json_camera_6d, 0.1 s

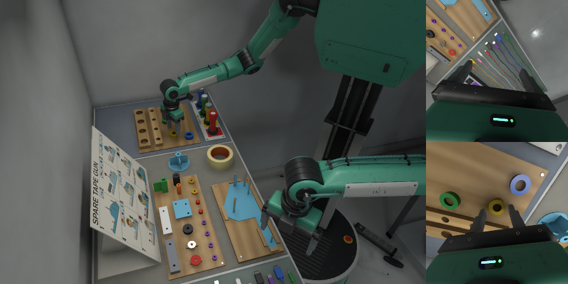R -179 -60 1419, -1 75 67, 69 49 -54, 52. L 180 232 764, 0 75 66, 82 37 -42, 110. Base. Camera 929, 1 -75 -66
{"right": {"position": [-0.179, -0.060, 1.419], "rotation": [0.728, -0.449, 0.518, 0.685, 0.493, -0.536], "gripper": 0.052}, "left": {"position": [0.180, 0.232, 0.764], "rotation": [0.565, -0.541, 0.623, 0.825, 0.375, -0.423], "gripper": 0.110}, "base": [0.000, 0.000, 0.000]}

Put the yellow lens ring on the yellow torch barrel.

{"right": {"position": [-0.179, -0.054, 1.424], "rotation": [0.728, -0.449, 0.517, 0.685, 0.492, -0.537], "gripper": 0.052}, "left": {"position": [0.180, 0.232, 0.764], "rotation": [0.565, -0.541, 0.623, 0.825, 0.374, -0.424], "gripper": 0.110}, "base": [0.000, 0.000, 0.000]}
